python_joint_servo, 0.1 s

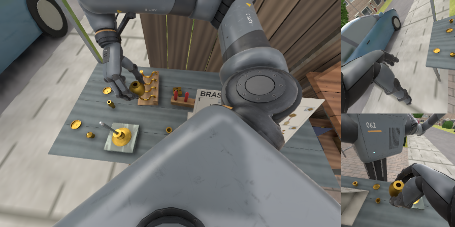R joints 76 64 -58 114 144 -96 -41, 356 -103 287, -42 -27 -87, -55 83 0, 44, tips 17 16 124, 26 77 124, 6 77 124, -14 43 56. L joints -32 72 75 125 95 -97 13, 346 497 409, 0 0 -100, -100 0 0, 96, tips 17 13 122, 29 -106 123, 6 -107 125, -18 -107 121. Torso joints 598. Base. Head -39 64. Camera 99 -39 592, 34 -27 -90, -63 -78 0
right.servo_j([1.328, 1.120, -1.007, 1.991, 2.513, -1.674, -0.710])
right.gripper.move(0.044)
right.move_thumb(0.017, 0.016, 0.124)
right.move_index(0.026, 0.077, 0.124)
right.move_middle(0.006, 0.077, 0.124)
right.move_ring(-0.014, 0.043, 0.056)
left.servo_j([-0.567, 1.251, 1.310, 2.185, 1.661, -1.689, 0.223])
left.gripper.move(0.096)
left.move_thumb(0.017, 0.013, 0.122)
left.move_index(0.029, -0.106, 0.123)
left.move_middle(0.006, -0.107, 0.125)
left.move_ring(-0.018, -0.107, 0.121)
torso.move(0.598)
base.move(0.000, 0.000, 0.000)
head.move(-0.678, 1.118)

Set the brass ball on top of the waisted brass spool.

right.servo_j([1.388, 0.938, -1.029, 1.891, 2.473, -1.648, -0.656])
right.gripper.move(0.030)
right.move_thumb(0.020, 0.038, 0.119)
right.move_index(0.025, 0.066, 0.123)
right.move_middle(0.006, 0.066, 0.121)
right.move_ring(-0.013, 0.043, 0.056)
left.servo_j([-0.566, 1.251, 1.311, 2.184, 1.662, -1.690, 0.222])
